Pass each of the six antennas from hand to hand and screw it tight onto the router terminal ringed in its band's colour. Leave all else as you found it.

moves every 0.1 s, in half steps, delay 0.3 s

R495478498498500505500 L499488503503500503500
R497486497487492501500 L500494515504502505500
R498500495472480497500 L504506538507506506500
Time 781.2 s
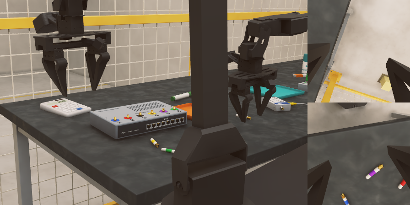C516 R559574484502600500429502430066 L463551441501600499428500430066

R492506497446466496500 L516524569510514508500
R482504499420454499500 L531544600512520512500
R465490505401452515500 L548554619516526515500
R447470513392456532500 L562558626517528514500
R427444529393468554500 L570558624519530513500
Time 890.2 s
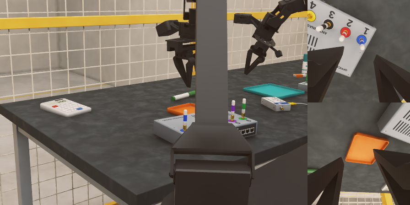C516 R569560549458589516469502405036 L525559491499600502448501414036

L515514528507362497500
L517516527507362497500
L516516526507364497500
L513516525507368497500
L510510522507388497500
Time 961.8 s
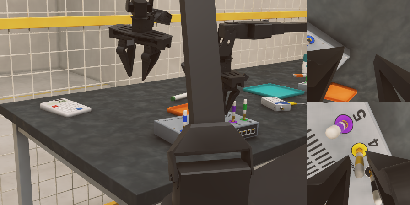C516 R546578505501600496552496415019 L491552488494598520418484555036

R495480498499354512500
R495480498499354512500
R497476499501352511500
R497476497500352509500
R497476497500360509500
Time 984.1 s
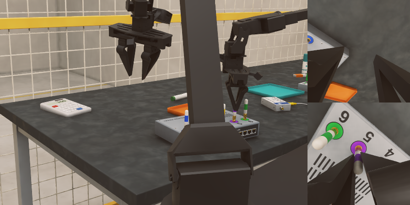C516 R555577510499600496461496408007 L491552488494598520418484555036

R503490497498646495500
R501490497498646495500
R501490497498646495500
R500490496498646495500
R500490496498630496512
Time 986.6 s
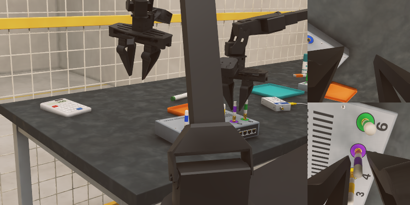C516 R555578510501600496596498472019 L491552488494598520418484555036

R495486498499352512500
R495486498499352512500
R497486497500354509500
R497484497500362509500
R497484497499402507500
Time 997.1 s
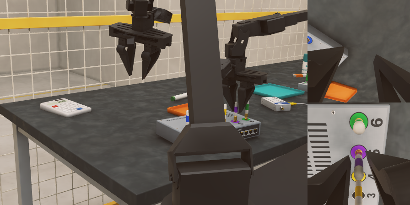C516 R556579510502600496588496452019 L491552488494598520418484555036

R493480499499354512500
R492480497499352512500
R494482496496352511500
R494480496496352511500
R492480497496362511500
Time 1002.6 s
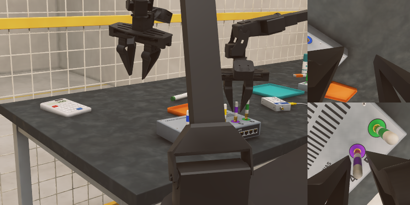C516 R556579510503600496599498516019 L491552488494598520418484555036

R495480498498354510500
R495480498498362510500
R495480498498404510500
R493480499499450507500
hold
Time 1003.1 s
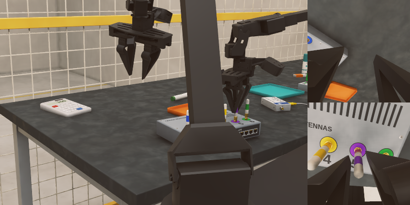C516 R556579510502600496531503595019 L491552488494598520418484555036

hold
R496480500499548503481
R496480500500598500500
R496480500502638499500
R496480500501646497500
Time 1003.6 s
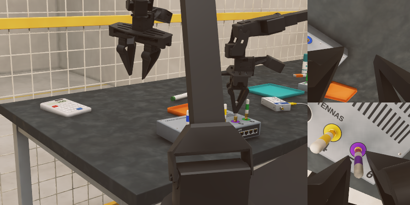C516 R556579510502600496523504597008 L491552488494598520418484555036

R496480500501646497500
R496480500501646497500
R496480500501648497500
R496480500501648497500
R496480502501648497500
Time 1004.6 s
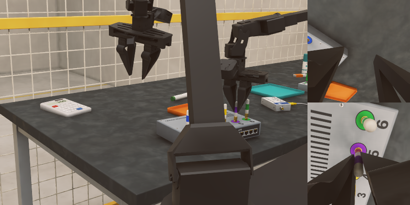C516 R556579510502600496565496424007 L491552488494598520418484555036

R498480501501646497500
R498480501501646497500
R498480501501646497500
R497480499501648497500
R497480499501648497500
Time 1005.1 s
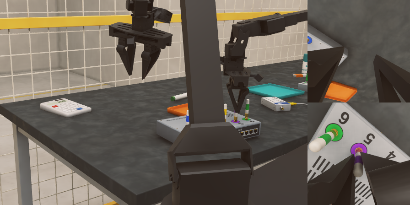C516 R556579510502600496461497408007 L491552488494598520418484555036

R497480499501648497500
R497480499501646497500
R497480499501646497500
R497480499501646497500
R497480497501640497500
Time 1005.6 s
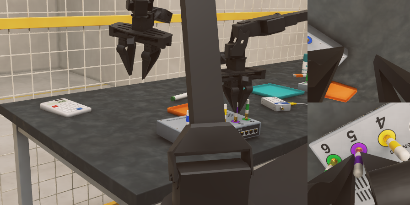C516 R556579510502600496400502494008 L491552488494598520418484555036

R497480497500600500500
hold
hold
hold
R495480498500504504514
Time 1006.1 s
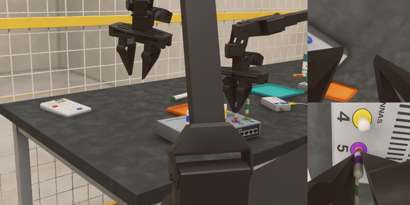C516 R556579510502600496422504563008 L491551488494598520418484555036

hold
hold
hold
R492458497499500507500
R489422496499500512500
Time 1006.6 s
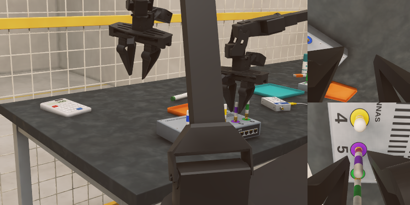C516 R556579510502600496424504565022 L491551488494598520418484555036

R489392496499484516514
R494374496498456519500
R504380498498422519500
R512406501500398515500
R514426502500386513500
R515436504501380513500
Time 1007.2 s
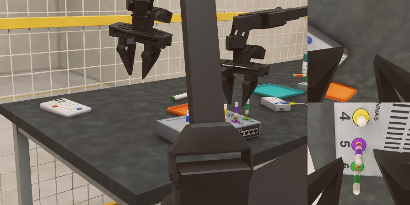C516 R557569510501600496412502547036 L491551488494598520418484555036

R518442505501378513500
R518440505501378513500
R519440507501378513500
R519442507501378513500
R519442509501378513500
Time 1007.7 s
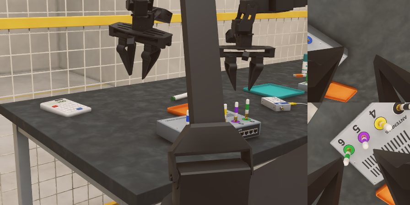C516 R559563510500600496405499470036 L491551488494598521418484555036

R519442509501378513500
R517444508501378513500
R517448508501378513500
R514454507501376513500
R510460508501372513500
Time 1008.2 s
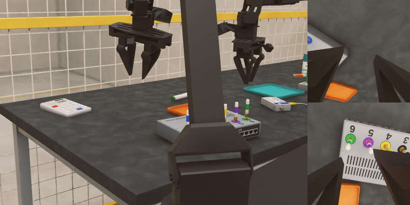C516 R563558512500600496467496406036 L491551488494598521418484555036

R506474508501368513500
R502496508501362511500
R499510507500358509500
R494514507500356509500
R494518507500356509500
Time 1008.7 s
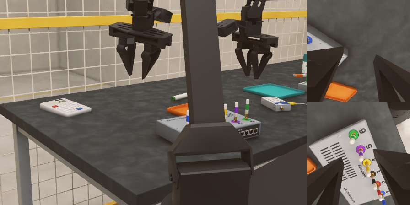C516 R565556513500600495559496419036 L491551488494598521418484555036

R494524507502356508500
R494524507500356509500
R494524505500356509500
R494524505500358509500
R494524505500358509500
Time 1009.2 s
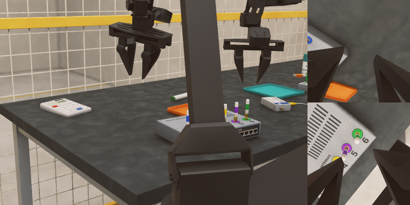C516 R564561514500600496599500515036 L491551488494598521418484555036

R494522505502370508500
R495518504501392506500
R496510506501426506500
R498504505500460504500
hold
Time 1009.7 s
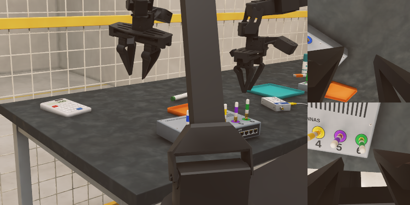C516 R563567514500600496530504595036 L491551488494598521418484555036

hold
hold
R501488502500498504485
R502490504501500506500
R504514505500500504500
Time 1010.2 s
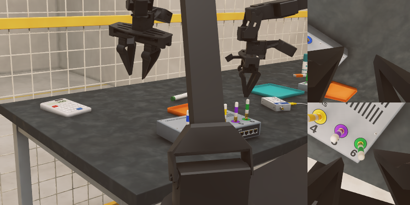C516 R563568515500600496513504599036 L491551488494598521418484555036

R506536504502500504500
R504540505501500502500
R502532504
R499518503
hold
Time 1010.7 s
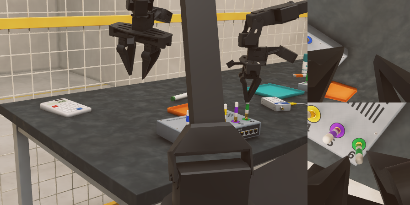C516 R565574515500600496513504599021 L491551488494598521418484555036

hold
hold
R497496503500550500479
R497496503499600498500
R497494503499638498500
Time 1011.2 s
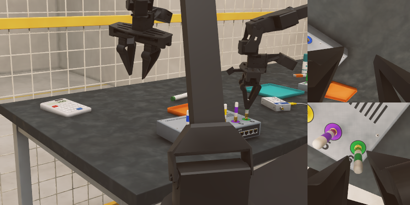C516 R565577515500600496513504599021 L491551488494598521418484555036

R497494503501646497500
R497494503500648496500
R498494505500648496500
R498494505500648496500
R498494505500648496500
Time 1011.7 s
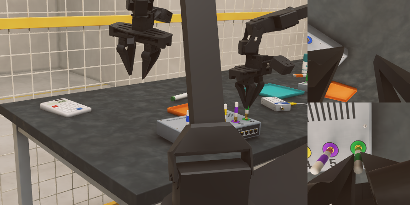C516 R565577515500600496591502542007 L491551488494598521418484555036

R501494506500648496500
R501494506500648496500
R502494505499648494500
R502492505499648494500
R502492505498648495500
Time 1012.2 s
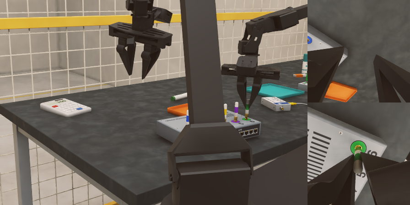C516 R564577515499600496585499447007 L491551488494598521418484555036

R502492504498648495500
R503492503498648495500
R503492501499648494500
R503492501499648494500
R503494501499646494500
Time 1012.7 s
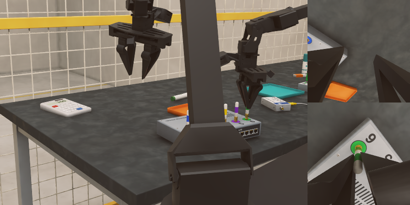C516 R564577515499600496479496402007 L491551488494598521418484555036

R502494499498646495500
R502492499498646495500
R502492499498646495500
R501492497500646496500
R499492498500648496500
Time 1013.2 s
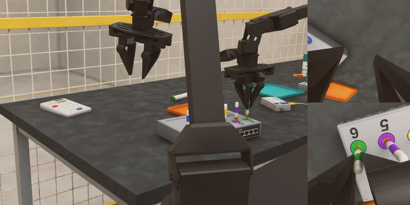C516 R564577516499600496406498465007 L491551488494598521418484555036

R499492498498630496512
R497492499500548500500
R497492499500454504500
R497492499501384506500
R497492499502358508500
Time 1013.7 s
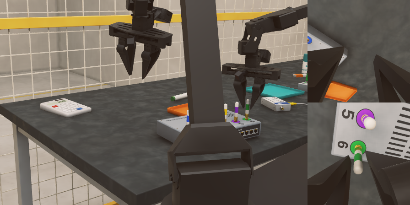C516 R565578516500600496415502553019 L491551488494598521418484555036

R497492499502354508500
R497492499502352508500
R499492498500352509500
R499492498499352507500
R497490497500354509500
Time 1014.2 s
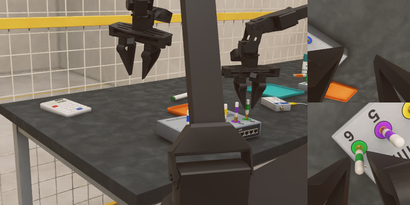C516 R565578516500600497407499463019 L491551488494598521418484555036

R495488498500354509500
R496488500502354508500
R496488500502354508500
R496488500502352508500
R495488498500352509500
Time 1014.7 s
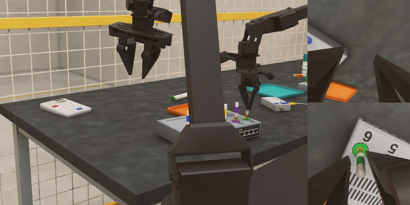C516 R565578515500600496492496400019 L491551488494598521418484555036

R495488498500352509500
R497488497500354509500
R495488498500354509500
R495488498500354509500
R495488498500352509500
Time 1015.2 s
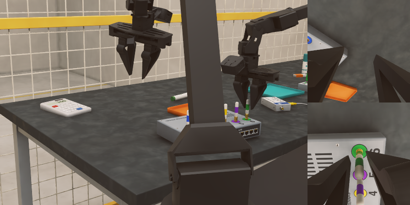C516 R565578516500600496586498448019 L491551488494598521418484555036

R496488500500352509500
R495488498500354509500
R495488498500354509500
R495490498500354509500
R496490500500360509500
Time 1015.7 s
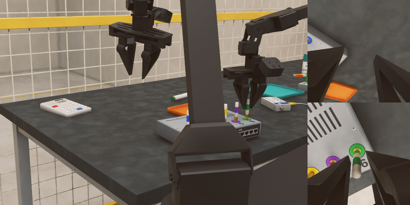C516 R565578516500600496584502554019 L491551488494598521418484555036

R496490500501402506500
R496490500500450504500
hold
hold
R495490498501548502481
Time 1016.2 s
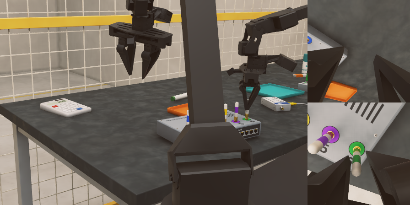C516 R565578516500600496514504599019 L491551488494598521418484555036

R494490496500598500500
R494490501499638498500
R494488501499646498500
R494488501499646498500
R495488502499648498500
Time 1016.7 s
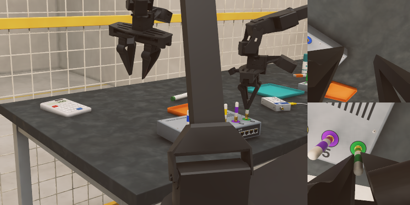C516 R565578515500600496555503583007 L491551488494598521418484555036

R495488504498648496500
R495488504498648496500
R497488503498648496500
R497488503500648496500
R497488503500648496500
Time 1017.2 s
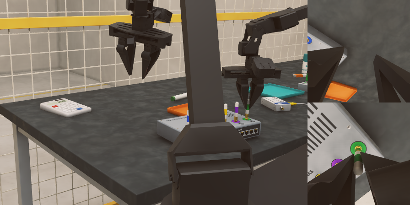C516 R565578515500600496599500488007 L491551488494598521418484555036

R499488503500648496500
R499488503498648496500
R498488501498646496500
R498488501498646496500
R498488501498648496500
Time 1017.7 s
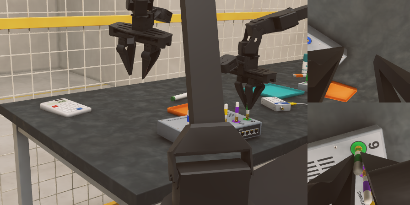C516 R564578515499600496533497406007 L491551488494598521418484555036

R499488498498648496500
R499488498498646496500
R499488498498646496500
R499488498498646496500
R498488496498646496500
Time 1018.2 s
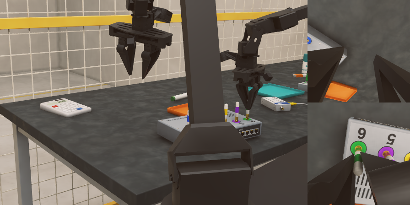C516 R565578516500600496430497428007 L491551488494598521418484555036

R498488496498646496500
R496488495499646498500
R496488495499632498512
R496488495499548503500
R494488496500452504500
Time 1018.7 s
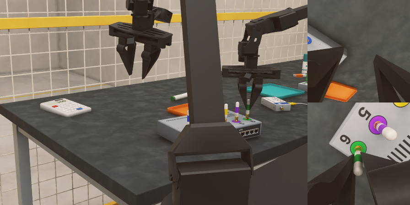C516 R565578516501600496408502540008 L491551488494598521418484555036

R495488498500382509500
R495488498500358509500
R494488496500354509500
R494488496500354509500
R494488496500354509500
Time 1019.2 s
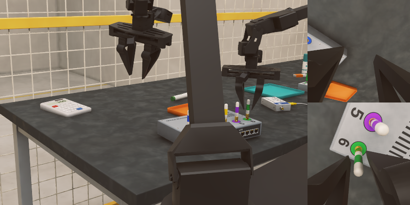C516 R565578516500600496400500495019 L491551488494598521418484555036

R496488495500354509500
R495488498500352509500
R495488498500352509500
R495488498500352509500
R495488498500354509500
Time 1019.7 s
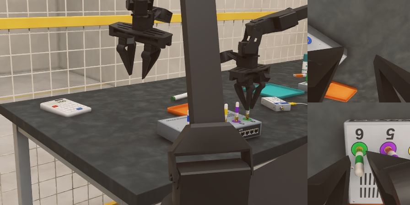C516 R565578515500600496460497408019 L491551488494598521418484555036

R495488498500354509500
R495486498500354509500
R495486498500354509500
R495486498500354509500
R495486498500352509500
